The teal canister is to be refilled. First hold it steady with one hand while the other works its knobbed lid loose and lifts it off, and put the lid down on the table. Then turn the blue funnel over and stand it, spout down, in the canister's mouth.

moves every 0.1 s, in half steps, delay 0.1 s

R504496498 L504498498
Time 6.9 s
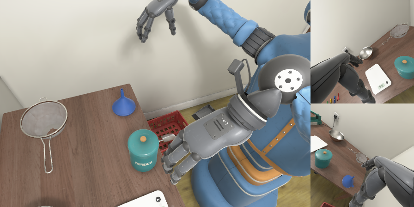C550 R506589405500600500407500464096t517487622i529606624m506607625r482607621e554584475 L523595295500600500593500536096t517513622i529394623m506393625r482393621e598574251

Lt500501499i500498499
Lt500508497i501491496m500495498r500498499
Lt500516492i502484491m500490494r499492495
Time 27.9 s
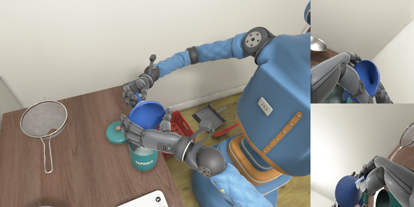C550 R490621358527475407404500472008t517532623i524557625m506555624r487550621e556647460 L497616336470517594595501531096t517524617i530385618m506385620r481386618e595636257

Lt500496501i499506503m500505503r501506503
Lt500496501i499506503m500505502r501505502
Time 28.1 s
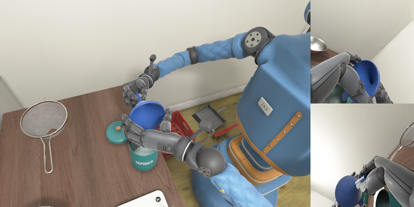C550 R490621358527475407404500472008t517532623i524557625m506555624r487550621e556647460 L497616336470517594595501531096t517522617i530388620m506388622r482390620e595636257

Lt500495503i500502502m500505502r500504501
Li500499499m500505501r500505500
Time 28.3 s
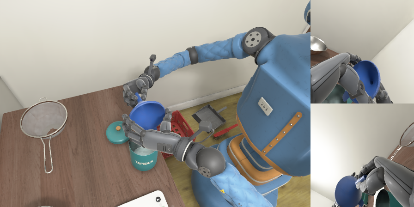C550 R490621358527475407404500472008t517531623i524557625m506555624r487550621e556647460 L497616336470517594595501531096t517520617i529391622m506391623r482393621e596636257

Lt500501499r500505500
Lm500506500r500505500
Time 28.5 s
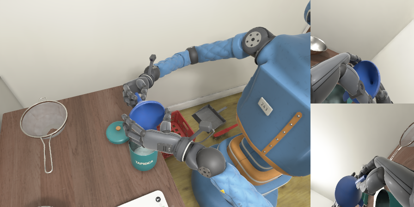C550 R490621358527475407404500472008t517532623i524558625m506555624r487550621e557647461 L497616336470517594595501531096t517519619i530389621m506394624r482397621e596636257

Lt500495501i500502501m500501500r500501500
Lt500489505i500505503m500502501
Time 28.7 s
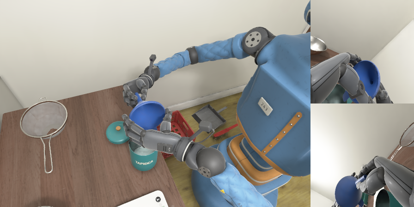C550 R490621358527475407404500472008t517532623i524558625m506555624r487550621e556647460 L497616336470517594595501531096t517520617i530390621m506396624r483399621e596636257

Rt502509498i499491497m500499500 Lt500484506i499509503m500503501
R504498500t501503499i500497499 Lt499484505i499510503m500506501
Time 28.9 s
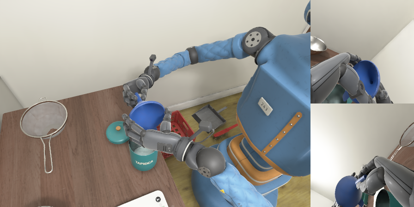C550 R490621358527475407404500472008t517532623i524558625m506555624r487550621e556647460 L497616336470517594595501531096t517518619i530390621m506395624r483399621e596636257

R504498500t500499500i500501500m500501500r500501500 Lt500484504m500507501
Rt500498500i500501500r500502500e499508492
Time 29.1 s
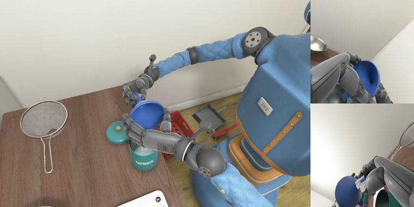C550 R490621358527475407404500472009t517532623i525559626m506556625r487550621e557647461 L497616336470517594595501530096t517516620i529392622m506396625r483399621e596635257

R504496500t500498500i500501499m500502499r500503500 L501496497498500501500m500508501e496488495
R501498508t500497500i500501499m500502499r500503500e504510494 L501496493493500499500t500488503i500509503
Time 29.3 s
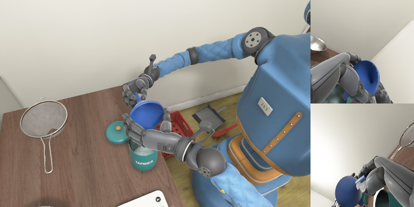C550 R490621358527475407404500472011t517530623i525560626m506557625r487551621e557648460 L497616336470517594595501530096t517514621i529392622m506395625r483399621e596635257

R498502522t500494500i501506499m500507500r499507500e509512496 L504492490488500498500
R493508540t500490500i501513499m500513500r498517500e516518498 L505494485480502498500
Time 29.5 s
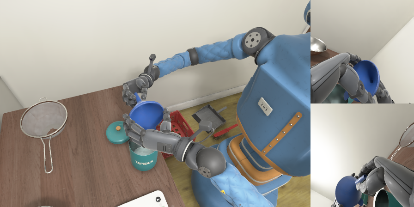C550 R489621360527475407404500472015t517529623i525562625m506559624r487553620e557649460 L497616335471520594596501529096t517515621i529392622m506395625r483399621e595633256

R485510554t500486500i502518499m500519499r498521501e519522499 L504492483469506498500
R480510567t500486500m500523498e517514504 L502492484462508496500
